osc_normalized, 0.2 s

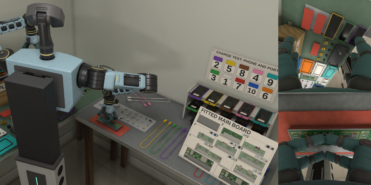R 315 -203 865, -8 3 -100, -35 -94 0, 0, tips 19 -7 109, 19 7 109, -19 6 108, -19 -6 108. L 418 320 1177, 0 0 -100, 0 -100 0, 112, tips 19 66 131, 19 -66 131, -19 -66 131, -19 66 131. Base. Camera -1015 -670 1982, 83 18 -53, 25 -96 7

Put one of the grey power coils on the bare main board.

[0.001, -0.001, -0.006, 0.000, 0.000, 0.000, 1.00, 0.000, -0.017, 0.011, 0.000, 0.026, 0.015, 0.000, 0.016, 0.012, 0.000, -0.017, 0.012, 0.000, 0.000, 0.000, 0.000, 0.000, 0.000, -1.00, 0.000, 0.000, 0.000, 0.000, 0.000, 0.000, 0.000, 0.000, 0.000, 0.000, 0.000, 0.000, 0.000, 0.000, 0.000]
